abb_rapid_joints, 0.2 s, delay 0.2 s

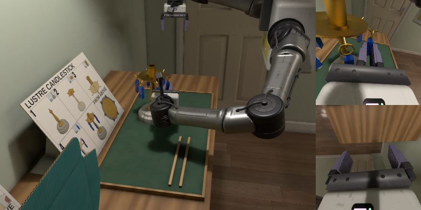R joints 100 17 -79 94 -80 100 -20, 494 -3 287, 2 3 -100, 99 15 3, 94. L joints 35 71 -47 93 -13 70 -100, 465 343 146, 6 -100 0, -100 -6 0, 12. Torso joints 385. Base. Camera 286 1350 676, 18 -84 -50, -98 -20 -3
T_ROB_R: MoveAbsJ [100.1,16.9,-79.4,94.0,-80.1,100.5,-19.7], vmax, fine, tool0;
T_ROB_R: g_MoveTo 94.0;
T_ROB_L: MoveAbsJ [35.4,70.9,-47.5,92.9,-12.8,69.9,-100.1], vmax, fine, tool0;
T_ROB_L: g_MoveTo 11.9;
Set_torso [384.8];
Set_base [0.0,0.0,0.0];

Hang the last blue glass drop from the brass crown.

T_ROB_L: g_MoveTo 26.9;
Set_base [-0.2,0.0,0.0];
